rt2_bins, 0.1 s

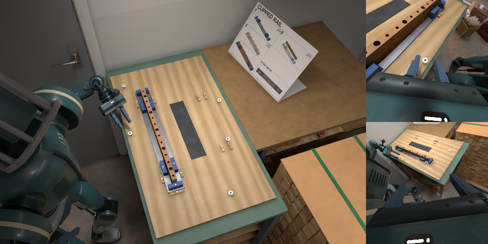R 275 -240 379, 35 71 -61, 89 -45 0, 110. L 232 352 78, 54 -55 -63, -71 -70 0, 34. Base. Camera 510 -458 1248, -2 58 -82, 100 3 0

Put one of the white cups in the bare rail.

0 128 128 128 128 128 128 0 130 126 125 128 128 128 176 128 128 128
